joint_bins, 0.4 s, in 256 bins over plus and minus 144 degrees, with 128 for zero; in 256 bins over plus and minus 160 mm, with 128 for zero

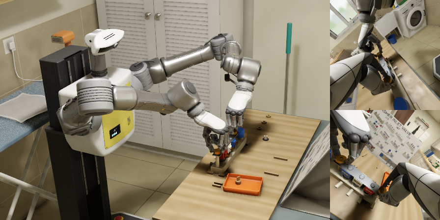R joints 119 62 -105 130 69 -63 96, 598 -99 106, 3 -1 -100, 100 7 3, 10, tips 15 30 133, 17 65 135, 7 47 73, -11 44 65. L joints 96 58 -71 105 123 -59 -26, 596 57 106, 0 -2 -100, 0 100 -2, 9, tips 15 -32 134, 17 -67 135, 7 -47 72, -11 -45 63. Torso joints 535. Base. Camera 1183 -1477 954, -45 79 -42, 88 47 -6

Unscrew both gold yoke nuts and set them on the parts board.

126 133 129 124 143 147 86 0 128 129 128 128 127 127 128 128 125 128 129 126 137 132 114 141 99 139 179 0 128 128 128 128 128 128 128 127 126 128 127 126 127 128 128 128
